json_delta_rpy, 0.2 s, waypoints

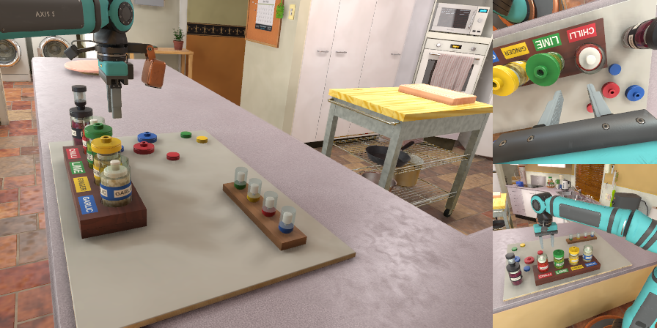R 436 346 171, 0 -1 -100, -7 100 -1, 44. Camera 345 -563 432, 42 82 -40, 90 -42 9

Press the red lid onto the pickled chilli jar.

{"arm": {"position": {"x": 39.6, "y": 52.2, "z": -34.6}, "rotation": {"roll": 0.2, "pitch": -0.1, "yaw": 0.0}}}
